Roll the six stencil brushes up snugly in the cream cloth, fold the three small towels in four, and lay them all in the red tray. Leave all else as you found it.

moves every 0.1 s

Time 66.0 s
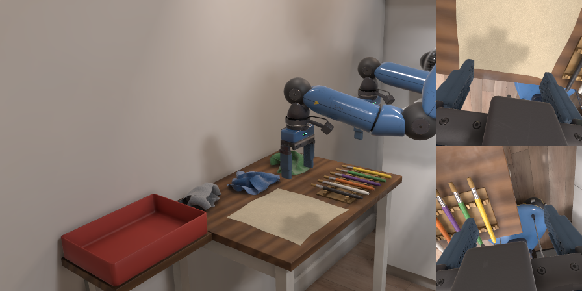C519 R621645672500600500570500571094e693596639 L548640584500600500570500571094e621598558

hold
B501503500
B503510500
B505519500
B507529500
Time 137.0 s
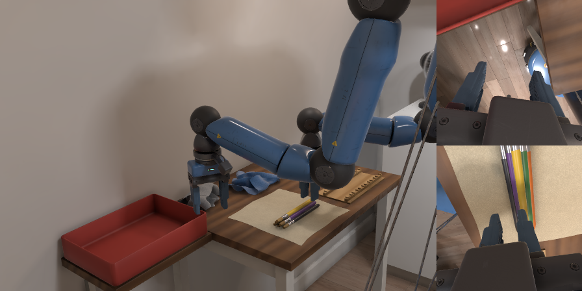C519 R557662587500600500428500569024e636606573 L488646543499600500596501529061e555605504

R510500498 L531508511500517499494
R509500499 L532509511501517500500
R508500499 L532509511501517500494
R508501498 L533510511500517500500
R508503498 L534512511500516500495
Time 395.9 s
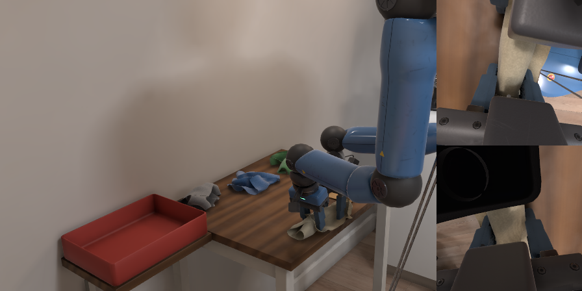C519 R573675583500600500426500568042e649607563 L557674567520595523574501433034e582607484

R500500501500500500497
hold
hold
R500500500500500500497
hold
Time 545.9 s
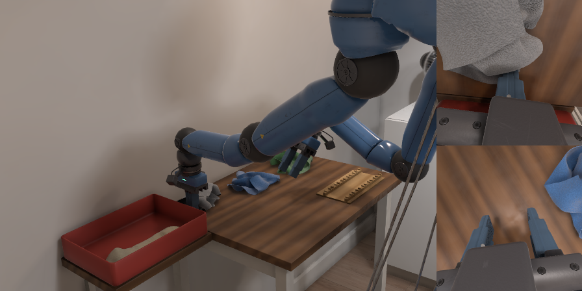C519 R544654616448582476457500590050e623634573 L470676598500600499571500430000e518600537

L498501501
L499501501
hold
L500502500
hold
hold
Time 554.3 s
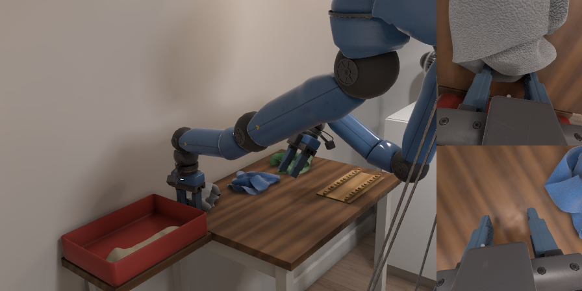C519 R544654616448582476457500590050e623634573 L468676600500600500580500440046e515594540

L501503498
hold
L501504498
hold
hold
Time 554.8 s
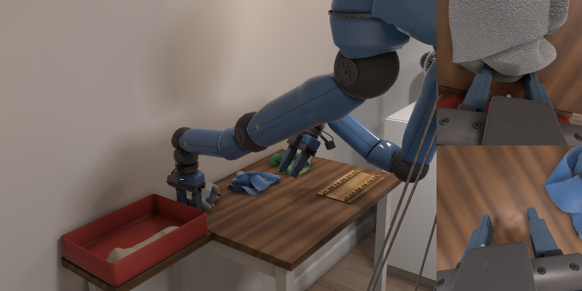C519 R544654616448582476457500590050e623634573 L468676600500600500580500440046e515594539

hold
hold
hold
hold
L501503498
hold
L501504498
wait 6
L501503498
L501503498499500499496
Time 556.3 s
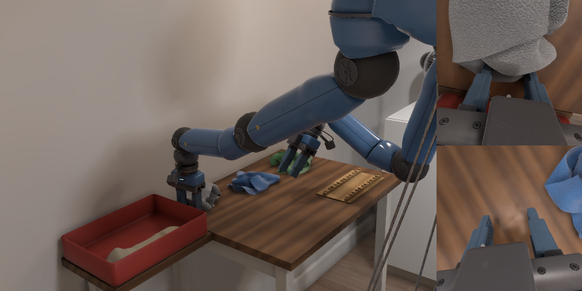C519 R544654616448582476457500590050e623634573 L468676600500600500580500440046e515594539

L501504498
hold
hold
L502504498499500500497
hold
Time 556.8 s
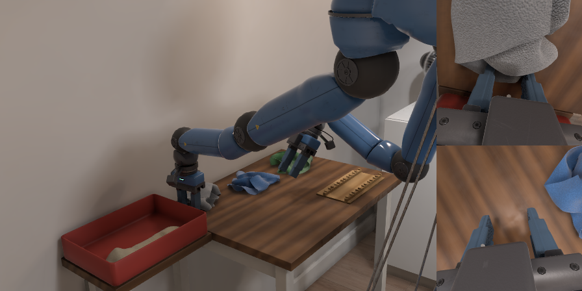C519 R544654616448582476457500590050e623634573 L468676600499600500580501440039e515594539

L502504498499500499497
hold
hold
hold
L502503497499500500497
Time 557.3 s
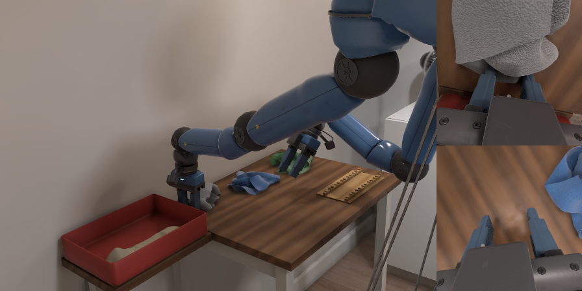C519 R544654616448582476457500590050e623634573 L468676600500600500580500440037e515594540

hold
L502504498499500499497
hold
L502504498499500499497
hold
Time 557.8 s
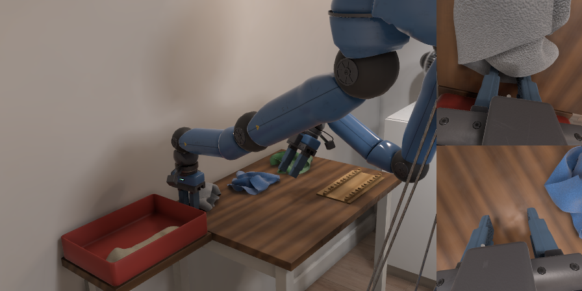C519 R544654616448582476457500590050e623634573 L468676600500600500580500440028e515594540

hold
hold
L502504498499500500497
hold
L502503498499500499497
hold
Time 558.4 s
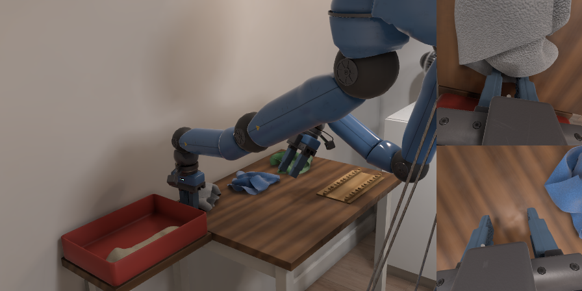C519 R544654616448582476457500590050e623634573 L468676600500600500580500440023e515594539

L501504498499500500497
hold
hold
hold
L501504497499500499497
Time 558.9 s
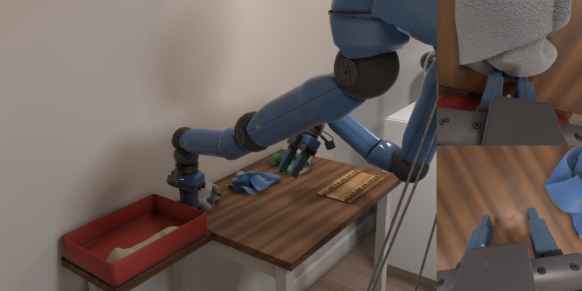C519 R544654616448582476457500590050e623634573 L468676600499600500580501440020e515594540

hold
L502504498499500499497
hold
L502504498499500500497
hold
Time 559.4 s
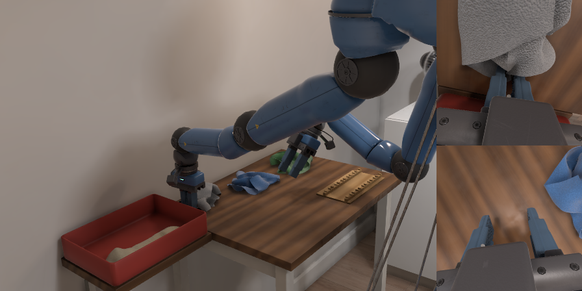C519 R544654616448582476457500590050e623634573 L468676600500600500580500440013e515594540

hold
hold
L501503498500500499496
hold
L501504498499500500500
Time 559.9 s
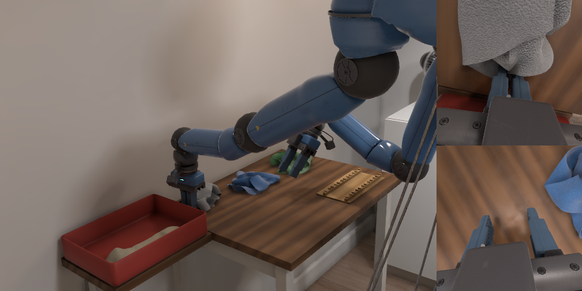C519 R544654616448582476457500590050e623634573 L468676600500600501580500440010e515594539

hold
L502504498499500500497
L501504498499500500505
L501504498
hold
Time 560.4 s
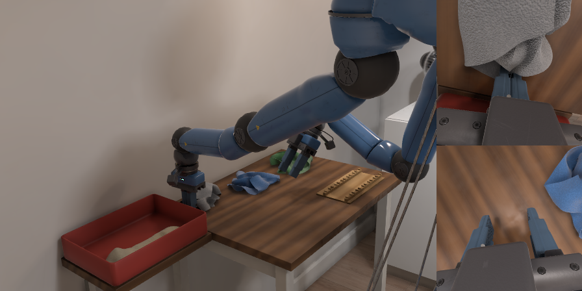C519 R544654616448582476457500590050e623634573 L468676600500600500580500440005e515594539

L501504498500500499497
hold
L501504498499500500500
hold
hold
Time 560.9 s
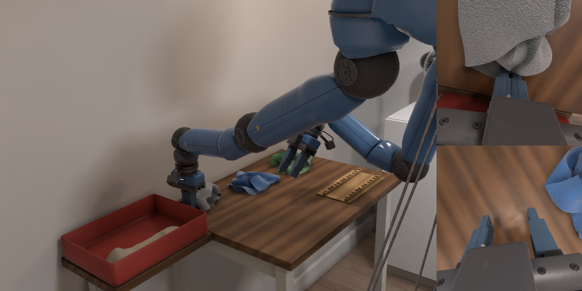C519 R544654616448582476457500590050e623634573 L468676600500600500580500440003e515594539

hold
hold
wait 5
L502495498500500501500
L505490496501500502500
L506486495502500502500
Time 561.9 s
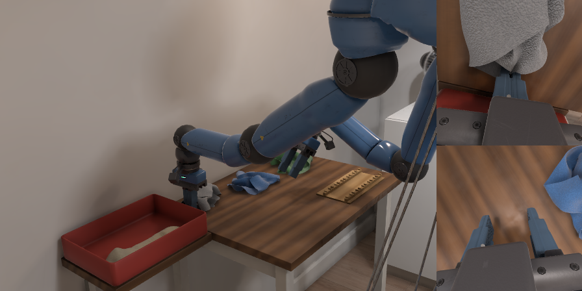C519 R544654616448582475457500590050e623634573 L469674599498600501580502441003e518601536

L506485495502500502500
L504490497
hold
hold
hold
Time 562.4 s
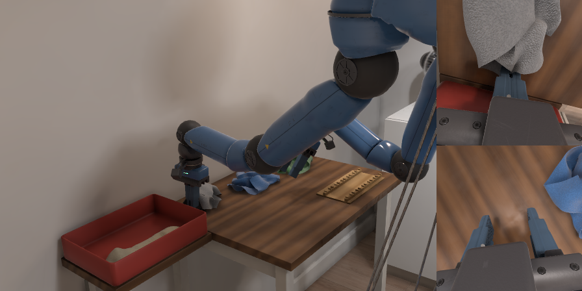C519 R544654616448582476457500590050e623634573 L470670598497600503580504441003e521606533

hold
R500497499 L500496500
R500492499e500492500 L500491500e500493499
R500486500e500484500 L500486500e500485499
R500481500e500480500 L500481500e500481499
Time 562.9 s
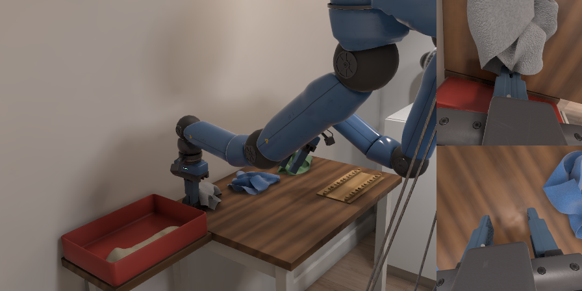C519 R544649616448582475457500590050e622631573 L470665598497600503580504441003e521603533

R501476500e499480501 L501477499e501481499
R501474500e499479502 L501475499e501481499
R500478500e499479501 L500477500e500480500
R500481500e500480500 L500480500e500480500
R500480500e500480500 L500480500e500480500
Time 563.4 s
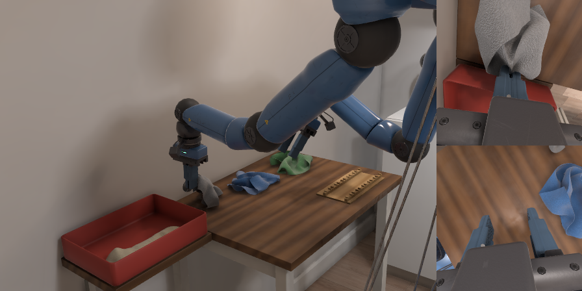C519 R544638616448582476457500590050e622620574 L470654598497600503580504441003e521592533

R500479500e500480500 L500480500e500480500
R500481500e500480500 L500481500e500480500
R500481499e500480500 L500480500e500481500
R500480499e500480500 L500479500e500481499
R500479500e500480500 L500479500e500481499
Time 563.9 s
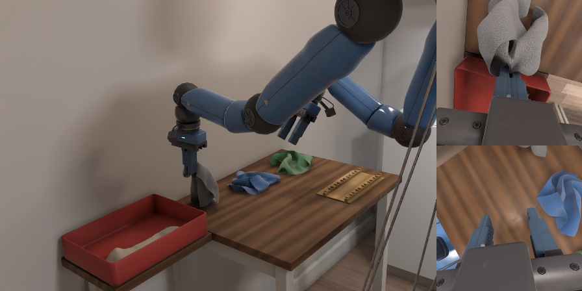C519 R544627616448582476457500590050e622609574 L470642598497600503580504441003e521581533

R501481500e500480500 L500482500e500481499
R501481500e500480500 L500482500e500481499
R500481500e500480500 L500480500e500481499
R500481500e500480500 L500480500e500481499
R500481500e500480500 L501481499e500481499
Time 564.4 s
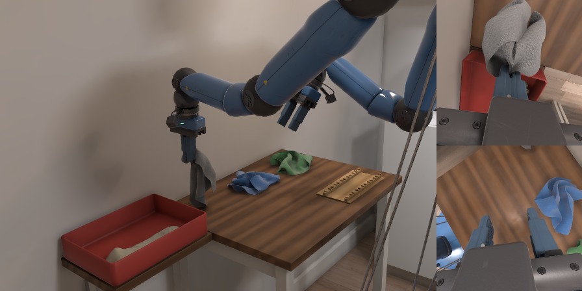C519 R544615616448582476457500590050e622598574 L470631598497600503580504441003e521570533

R500482500e501480499 L501482499e500480499
R500486499e501480498 L500486500e500480500
R500492499e501488499 L500492500e500487500
R500497500
hold
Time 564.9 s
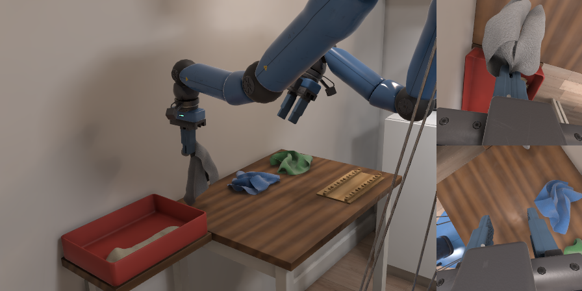C519 R544611616448582476457500590050e623591573 L471626598497600503580504441003e521563533

hold
hold
hold
hold
hold
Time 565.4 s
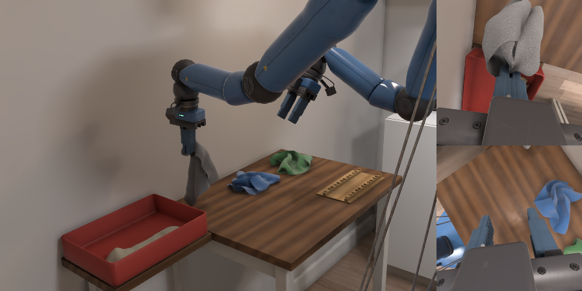C519 R544610616448582476457500590050e622591573 L471626598497600503580504441003e521563533

R504506498498500504503 L505489499503501503500
R508512497497501507504 L510478497505502505500
R511514497496501508500 L514475495505502506500
R511513496496501509500 L515475495505502506500
R510514496496501509500 L515476495506502506500
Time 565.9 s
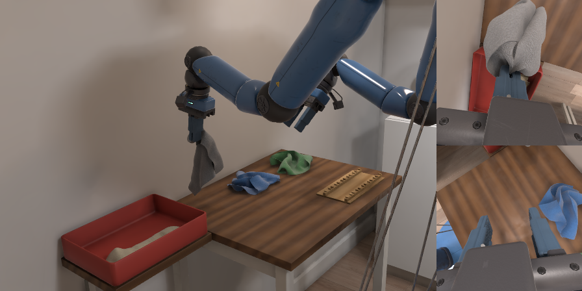C519 R548616615439574472458500591054e629592568 L476616596488599511578516439003e528572526

R509514497496501508504 L514477495506502506500
R509514497496501508500 L514478495505502506500
R509514496497501508500 L515478495505502505500
R510514496497501508500 L516479496505502505500
R511513495496500508504 L517480495505502506500
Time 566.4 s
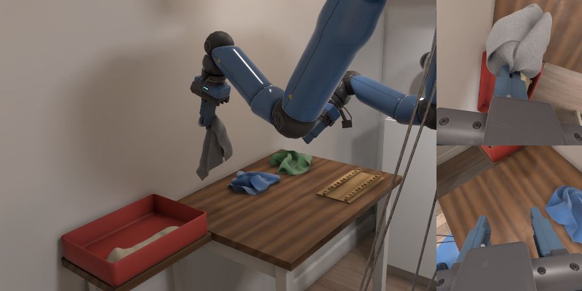C519 R553624613427561468460500592058e634594562 L484604594478595522573531439003e536580519

R511512495497501507500 L518482494505501506500
R511512494497501507500 L521485494504501505500
R510512493497501507500 L522487493503502504500
R511513493497501506503 L522487493503502504500
R511512493498501506500 L523487493503501504500
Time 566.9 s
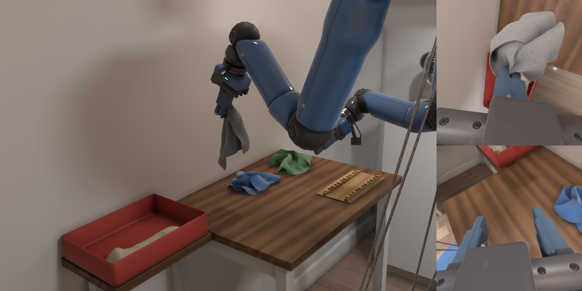C519 R559632609419548466461500592065e637594556 L497595590469590530567543440003e544585513

R511512493498501507500 L525487493503501504500
R512512492497501507500 L525487493504501505500
R512512493497501506504 L525488493504501505500
R512512492497501506500 L526489493503502504500
R512511492497501507500 L526489493503502504500
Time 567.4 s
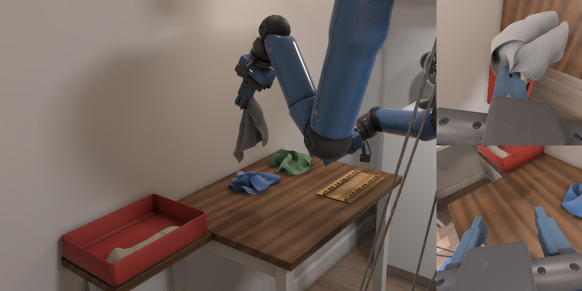C519 R566639605413535466463500593069e639594552 L511588586463585537562552441003e552589506

R511511492497502507500 L526489492504501505500
R510511493498501506500 L525491493503501504500
R507507495499500503500 L516494496502501502500
hold
hold
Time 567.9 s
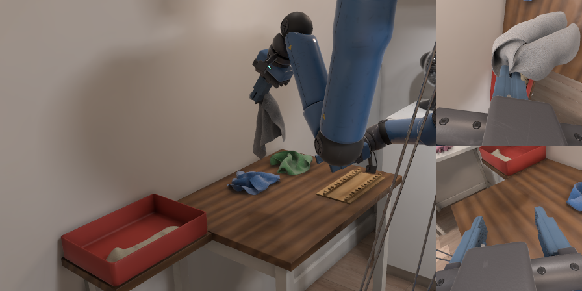C519 R569642602410527466465500594069e639594551 L519585583459582541558558443003e557591502

hold
hold
hold
R500499499
hold
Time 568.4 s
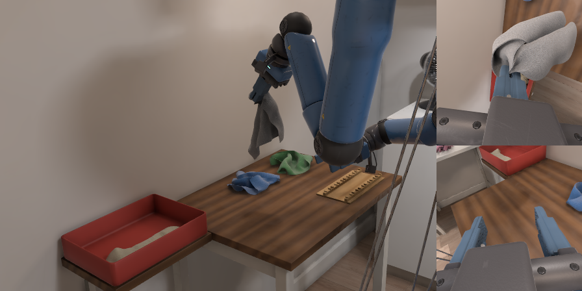C519 R569642602410528466464500593069e639594551 L519585583459582541558558443003e557591502

hold
hold
hold
hold
hold
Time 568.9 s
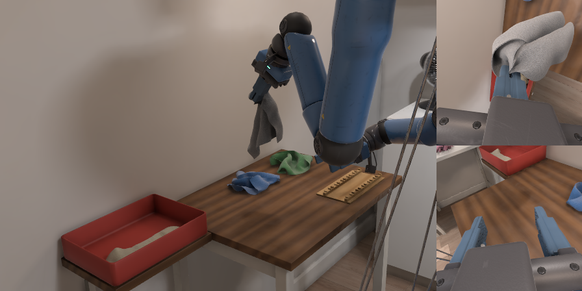C519 R569642602410528466465500593069e639594551 L519585583459582541558558443003e557591502

hold
hold
hold
hold
hold
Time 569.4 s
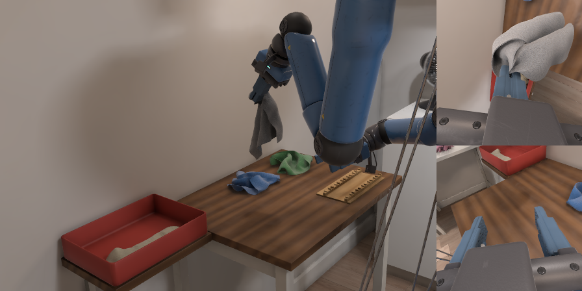C519 R569642602410528466465500593069e639594551 L519585583459582541558558443003e557591502

hold
hold
hold
hold
L500501499
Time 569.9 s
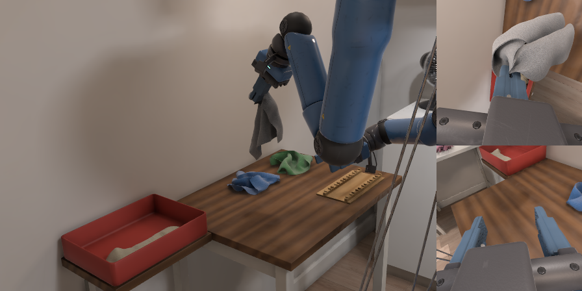C519 R569642602410528466465500593069e639594551 L519585583459582541558558443003e557591502

L500509500499500500500
L500517500499500499500
L500520500499500499500
L500520500498500498500
L500520500
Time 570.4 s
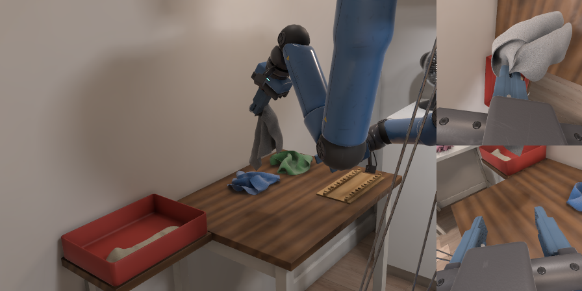C519 R569642602410528466465500593069e639594551 L519594583461584538560554441003e557591498

L500520500499500499500
L500520500498500499500
L500520500498500498500
L500520499499500498500
L500518499499500498500
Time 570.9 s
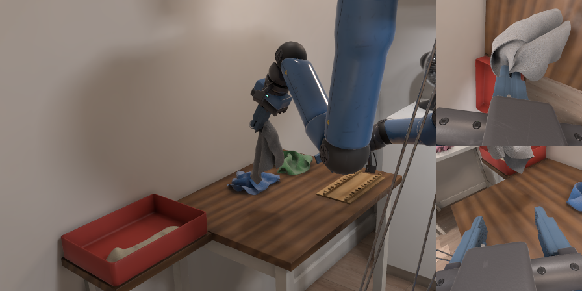C519 R569642602410528466465500593069e639594551 L519605583463586536561551440003e558592494

L500511500
hold
hold
hold
hold
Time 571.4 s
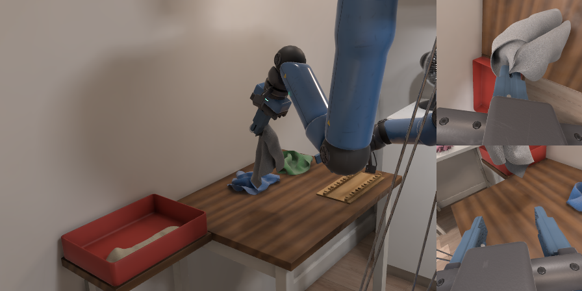C519 R569642602410528466465500593069e639594551 L519608583464586535562550439003e558592494

hold
hold
hold
hold
hold
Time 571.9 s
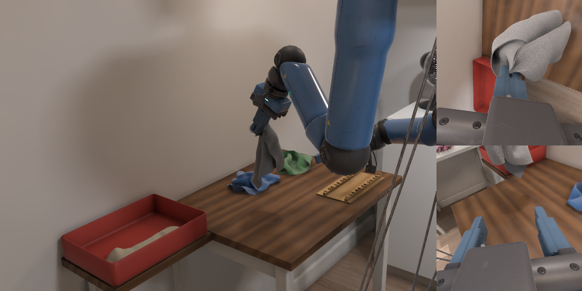C519 R569642602410528466465500593069e639594551 L519608583464586535562550439003e558592494

R497499500 L500500500501494498500
R495499501500501500500 L500500500502488496500
R495499502 L500501500503486495500
R495499501500501501500 L500501501503486495500
R494499501 L500501501503486495500
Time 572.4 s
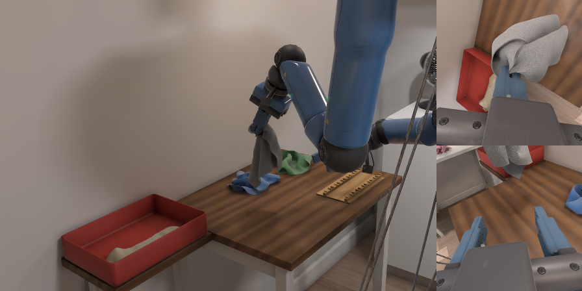C519 R566642603409527467466500594069e639594551 L519608584464588531577547457003e558592496

R494498502 L500500500503485495500
R495498502500501500500 L500500500504485495500
R495499502 L500501500504486495500
R495499501 L500501500503486495500
R495498501500501500497 L500500501503486495500
